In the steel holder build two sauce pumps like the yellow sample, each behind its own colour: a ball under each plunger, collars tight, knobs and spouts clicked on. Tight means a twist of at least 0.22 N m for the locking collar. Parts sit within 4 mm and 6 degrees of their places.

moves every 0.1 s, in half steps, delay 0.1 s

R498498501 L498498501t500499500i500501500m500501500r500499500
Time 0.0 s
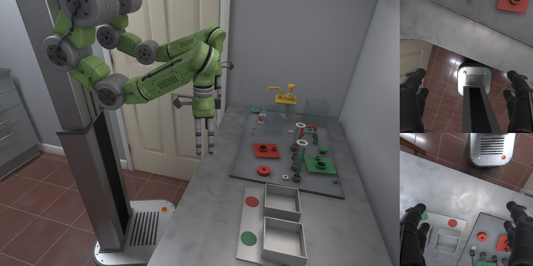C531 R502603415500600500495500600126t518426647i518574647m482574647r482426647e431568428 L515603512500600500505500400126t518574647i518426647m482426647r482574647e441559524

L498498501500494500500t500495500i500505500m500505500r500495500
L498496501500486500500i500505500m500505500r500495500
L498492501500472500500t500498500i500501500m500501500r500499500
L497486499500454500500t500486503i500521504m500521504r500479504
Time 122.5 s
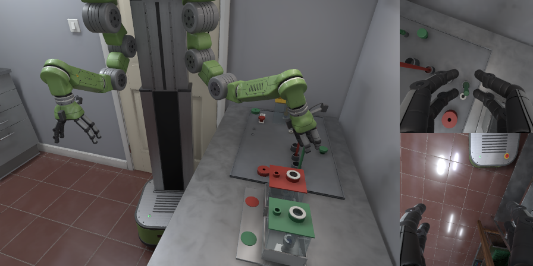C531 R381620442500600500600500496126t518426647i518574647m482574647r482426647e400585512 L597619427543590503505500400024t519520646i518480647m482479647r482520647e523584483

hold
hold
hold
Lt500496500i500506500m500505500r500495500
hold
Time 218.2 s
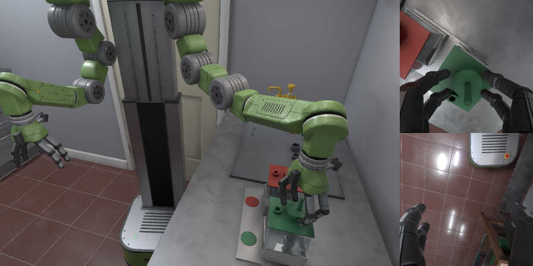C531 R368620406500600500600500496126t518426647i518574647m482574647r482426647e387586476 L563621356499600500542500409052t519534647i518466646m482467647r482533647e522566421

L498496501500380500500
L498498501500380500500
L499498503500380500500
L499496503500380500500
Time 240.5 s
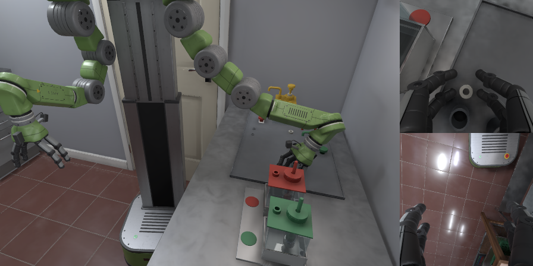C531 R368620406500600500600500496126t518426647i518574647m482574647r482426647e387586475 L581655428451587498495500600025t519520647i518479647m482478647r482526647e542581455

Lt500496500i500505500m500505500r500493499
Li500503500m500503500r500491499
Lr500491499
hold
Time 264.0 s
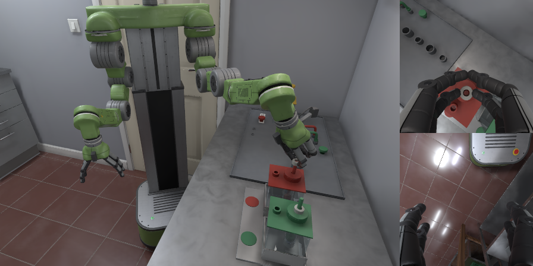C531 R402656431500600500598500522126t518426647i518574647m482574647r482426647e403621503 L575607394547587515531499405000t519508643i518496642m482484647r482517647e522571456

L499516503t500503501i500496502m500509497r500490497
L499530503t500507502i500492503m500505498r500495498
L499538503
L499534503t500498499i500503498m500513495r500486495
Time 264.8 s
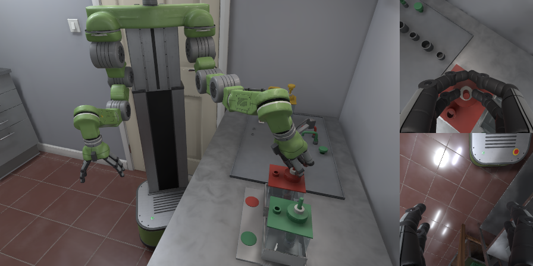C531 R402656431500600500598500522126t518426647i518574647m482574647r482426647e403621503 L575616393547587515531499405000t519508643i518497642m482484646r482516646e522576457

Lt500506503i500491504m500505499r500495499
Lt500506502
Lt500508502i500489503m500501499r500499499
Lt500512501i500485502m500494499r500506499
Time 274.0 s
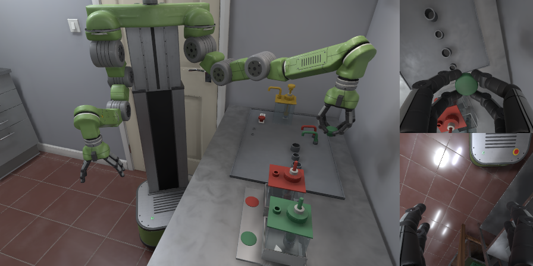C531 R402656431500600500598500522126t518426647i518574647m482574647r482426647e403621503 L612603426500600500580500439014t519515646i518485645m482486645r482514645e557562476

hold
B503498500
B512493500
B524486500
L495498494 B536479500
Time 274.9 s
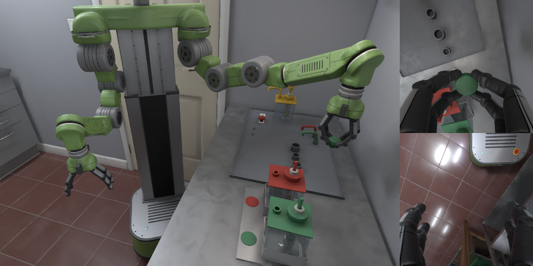C531 R395656410500600500598500522126t518426647i518574647m482574647r482426647e396621482 L605603405500600500580500439014t519515646i518485645m482486645r482514645e550562455

B536479500
B524486500
B511494500
hold
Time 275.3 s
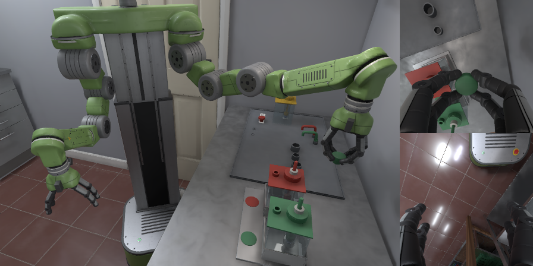C531 R389656392500600500598500522126t518426647i518574647m482574647r482426647e390621466 L599603387500600500579500439014t519515646i518485645m482486645r482514645e544562438

Lt499487494i501520491m501517492r501482492
Li501520491m501517492r501482492
Li501520491m501517492r501482492
Li501520490m501517492r501482492
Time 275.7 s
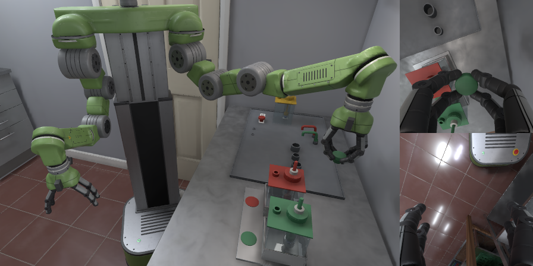C531 R390655393500600500598500522126t518426647i518574647m482574647r482426647e390621465 L600602389500600499580500439014t519515645i518485645m482487645r482514645e544562438

Li501520490m501517492r501482492
Li501520491m501517492r501482492
Li501520491m501517492r501482492
Li501520491m501517492r501482492
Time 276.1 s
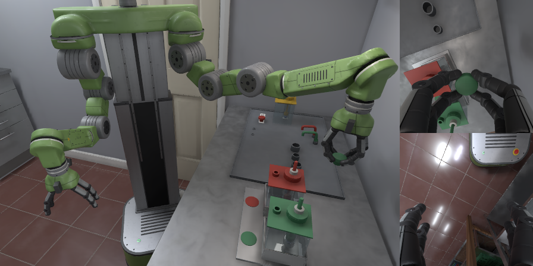C531 R390656392500600500598500522126t518426647i518574647m482574647r482426647e390621464 L599603387500600500579500439014t519515645i518485645m482487645r482514645e544562437

Li501520491m501517492r501482492
L492498497i501520491m501517492r501482492
L481494487500504500500i501520491m502517493r501482492
L464490472500508500500i501520491m502517493r502482492
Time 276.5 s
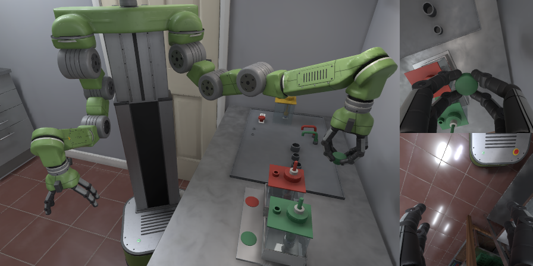C531 R390656393500600500598500522126t518426647i518574647m482574647r482426647e390621465 L599603387500600500580500439014t519515645i518485645m482487645r482514645e544562437

L442486454500512500500i502520491m502517492r502482492
L421484437500516500500i502520491m502517492r502482492
L404480422500520500500i502520491m502517492r502482492
L396480415500522500500i502520491m502517492r502482492
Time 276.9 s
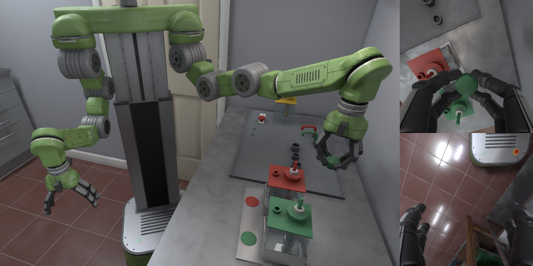C531 R390656393500600500598500522126t518426647i518574647m482574647r482426647e390621465 L591601380500600500575500434014t519515645i518485645m482486645r482514645e539561433

L395478411500522500500i502520491m502517492r502482492
L402486417500522500500i502520491m502517493r502482492
L414502429500522500500i502520491m502517493r502482492
L436518450500518500500t499485493i502521490m502518491r502481491
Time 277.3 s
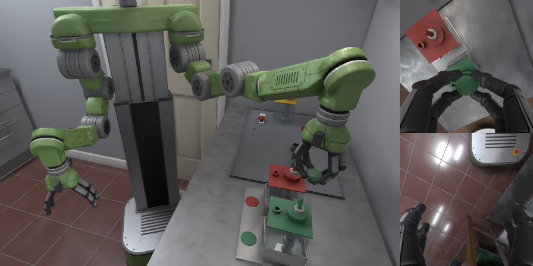C531 R390656392500600500598500522126t518426647i518574647m482574647r482426647e390621465 L570597363500600500564500424014t519515645i518485645m482487645r482514645e528557423

L466528473498512501500t499486494i502520491m502517492r502482492
L489524494497508499500i502520491m502517492r502482492
L499514503i502520491m502517493r502482492
Li502520491m502517493r502482492
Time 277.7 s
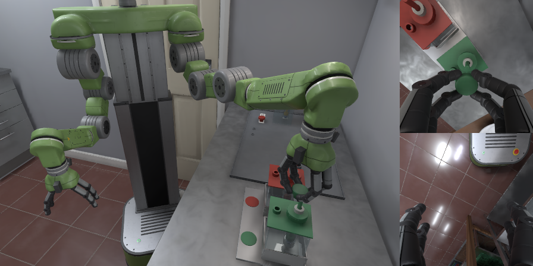C531 R390656392500600500598500522126t518426647i518574647m482574647r482426647e390621465 L559602353500600501555501417014t519515645i518485645m482487645r482514645e524560419

Li502520491m502517493r502482492
L497498503i502520491m502517492r502482492
Li502520491m502517492r502482492
Li502520491m502517492r502482492
Li502520491m502517493r502482493
Li502520491m502517493r502482492
L500498504i502520491m502517493r502482492
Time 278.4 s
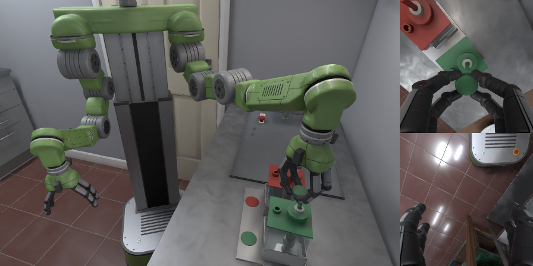C531 R390656392500600500598500522126t518426647i518574647m482574647r482426647e390621465 L559603353500600500554500416014t519515645i518485645m482487645r482514645e524561419

Li502520491m502517493r502482492
Li502520491m502517493r502482492
Li502520491m502517493r502482492
Li502520491m502517492r502482492
Lt498486494i502520491m502517492r502482492
L505498506i502520491m502517493r502482492
L512500512i502520491m502517493r502482492
L515502513i502520491m502517493r502482492
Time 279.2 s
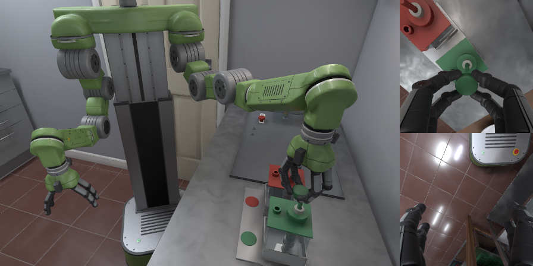C531 R390656392500600500598500522126t518426647i518574647m482574647r482426647e390621465 L560603354500600500554500416014t519515646i518485645m482486646r482514645e524561419

L515504513i502520491m502517492r502482492
L509506509i502520491m502517492r502482492
L502508505i502520491m502517492r502482492
L497510503i502520491m502517492r502482492
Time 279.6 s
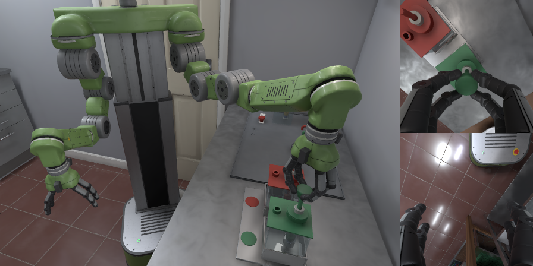C531 R390656392500600500598500522126t518426647i518574647m482574647r482426647e390621465 L563604356500600500554500416014t519515646i518485645m482486645r482514645e526562421

L496510502i502520491m502517492r502482492
L496512502i502520491m502517492r502482492
L499512503i502520491m502517492r502482492
Li502520491m502517492r502482492
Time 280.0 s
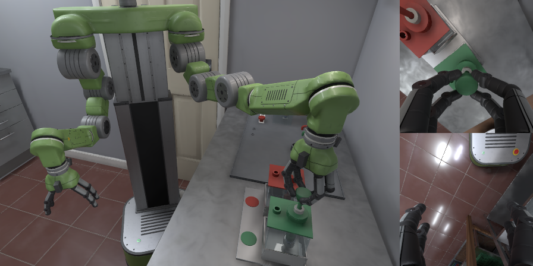C531 R390656392500600500598500522126t518426647i518574647m482574647r482426647e390621465 L563607356500600500555500416014t519515646i518485645m482486645r482514645e526564421

Li502520491m502517492r502482492
L497498503i502520491m502517492r502482492
Li502520491m502517492r502482492
Lt499483492i502523489m502521490r502479490
L497500503t499474485i502536478m502534480r502466479
L499504503t499470481i502541472m502539474r502460473
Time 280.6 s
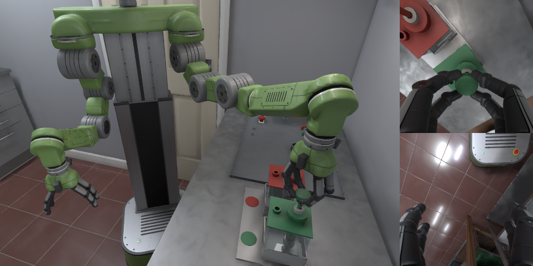C531 R390656392500600500598500522126t518426647i518574647m482574647r482426647e390621465 L563608356500600500554500416014t519515646i518485645m482486645r482514645e526565421

L498512501i502541471m502539473r502461473
L499522503501500502500t498469480i502544468m502541470r502459471
L497532503501500502500t498466477i502547463m502545465r502455465
L499540503t498463473i501550457m501548459r501451459
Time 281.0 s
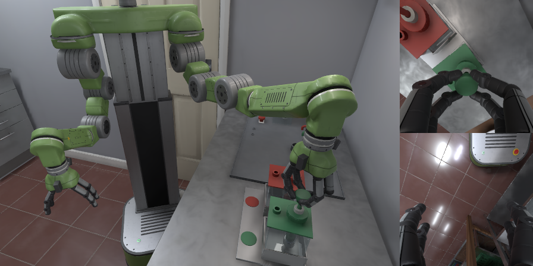C531 R389656393500600500598500522126t518426647i518574647m482574647r482426647e390621465 L563608356500600499554499416011t520513644i518486644m482488644r482513644e526566421

L499542503t499462472i500551455m500550454r500450454
hold
L501536502m500549455r500451455
L501526502t495473479i500548459m500547457
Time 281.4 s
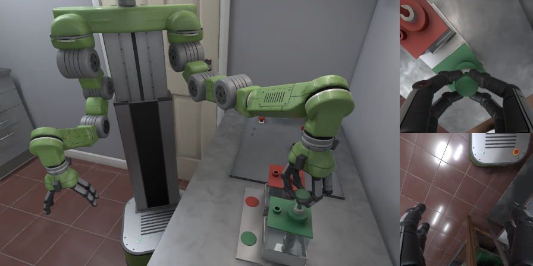C531 R389656393500600500598500522126t518426647i518574647m482574647r482426647e390621464 L563609356501600498554498416000t522504640i518489642m482490643r482513643e526567421

L502510504t495480485i500545464m500543462r500449459
L503492503t495483487i500543467m500541466r500451462
L503462503t495485489i500541470m500539469r500452465
L502434504t495487491i500539473m500538471r500454468
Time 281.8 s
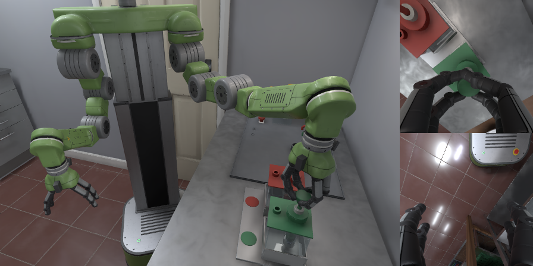C531 R389656392500600500598500522126t518426647i518574647m482574647r482426647e390621464 L562609356499600499554500416000t523497637i518490642m482492643r482515644e526566421

L498428505t495491494i500534479m500533477r500458474
L497444508
L498468505t495495496i500529484m500527482r500463479
Lt495500500i500521490m500520489r500471486
